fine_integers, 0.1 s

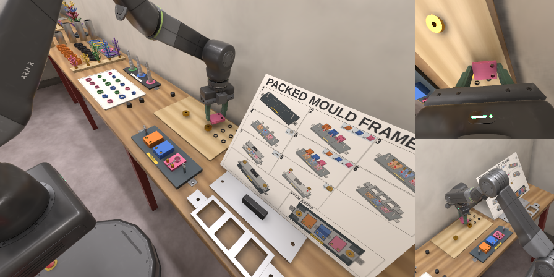R 666 -146 49, 0 0 -100, 89 -46 0, 55. Camera 193 -479 482, 57 44 -69, 63 -78 2
66613,-14589,4902,-26842,-16316,2,5473

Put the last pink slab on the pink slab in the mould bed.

63647,-14964,6389,-29189,-11589,9,5269
